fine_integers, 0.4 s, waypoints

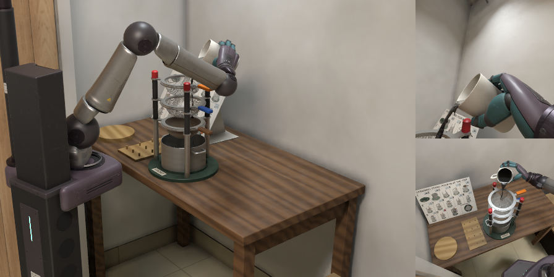R 617 -117 429, 56 76 -32, 55 -6 83, 78, tips 17 0 125, 21 94 126, 4 93 126, -12 92 121, -28 92 108. Base. Camera -1103 -1334 937, 75 55 -36, 59 -81 1
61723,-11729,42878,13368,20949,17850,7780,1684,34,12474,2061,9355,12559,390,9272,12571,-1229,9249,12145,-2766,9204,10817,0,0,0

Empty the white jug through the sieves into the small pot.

61979,-11901,42759,12714,20962,17432,6242,1660,3061,12364,2082,7990,12661,406,8671,12556,-1184,8850,12148,-2766,9004,10917,28,24,0
